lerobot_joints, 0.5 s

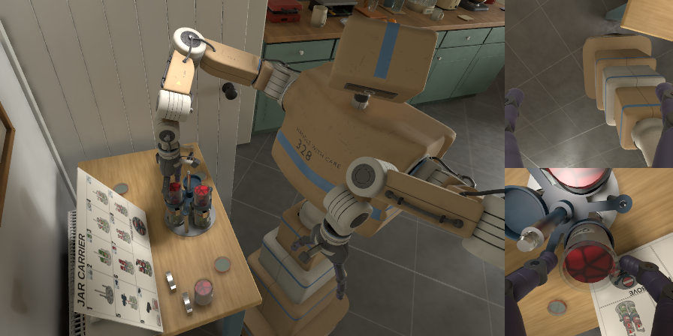R joints 116 34 -122 100 -69 17 112, 409 -290 175, 0 0 -100, 75 66 0, 61, tips 0 -39 146, 0 38 146. L joints 132 28 -107 129 -70 30 -80, 295 196 273, 0 0 -100, -1 -100 0, 126, tips 0 75 146, 0 -74 147. Torso joints 533. Base. Camera 699 348 955, -50 -51 -70, -78 62 10
{"right_j1.pos": 115.6, "right_j2.pos": 34.4, "right_j3.pos": -122.2, "right_j4.pos": 100.2, "right_j5.pos": -69.0, "right_j6.pos": 16.8, "right_j7.pos": 111.7, "right_grip.pos": 48, "right_thumb_x.pos": 0.0, "right_thumb_y.pos": -39.0, "right_thumb_z.pos": 145.8, "right_index_x.pos": 0.0, "right_index_y.pos": 38.3, "right_index_z.pos": 146.4, "left_j1.pos": 132.0, "left_j2.pos": 28.4, "left_j3.pos": -107.1, "left_j4.pos": 129.0, "left_j5.pos": -69.7, "left_j6.pos": 29.7, "left_j7.pos": -79.9, "left_grip.pos": 100, "left_thumb_x.pos": 0.0, "left_thumb_y.pos": 74.6, "left_thumb_z.pos": 146.0, "left_index_x.pos": 0.0, "left_index_y.pos": -74.1, "left_index_z.pos": 146.5, "t1.pos": 532.8, "forward.pos": 0.0, "left.pos": 0.0, "turn_left.pos": 0.0}

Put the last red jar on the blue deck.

{"right_j1.pos": 119.8, "right_j2.pos": 32.7, "right_j3.pos": -119.8, "right_j4.pos": 99.2, "right_j5.pos": -72.9, "right_j6.pos": 21.5, "right_j7.pos": 112.0, "right_grip.pos": 51, "right_thumb_x.pos": 0.0, "right_thumb_y.pos": -40.4, "right_thumb_z.pos": 145.8, "right_index_x.pos": 0.0, "right_index_y.pos": 39.8, "right_index_z.pos": 146.4, "left_j1.pos": 132.0, "left_j2.pos": 28.5, "left_j3.pos": -107.1, "left_j4.pos": 129.0, "left_j5.pos": -69.7, "left_j6.pos": 29.7, "left_j7.pos": -79.8, "left_grip.pos": 100, "left_thumb_x.pos": 0.0, "left_thumb_y.pos": 74.6, "left_thumb_z.pos": 146.0, "left_index_x.pos": 0.0, "left_index_y.pos": -74.1, "left_index_z.pos": 146.5, "t1.pos": 532.9, "forward.pos": 0.0, "left.pos": 0.0, "turn_left.pos": 0.0}
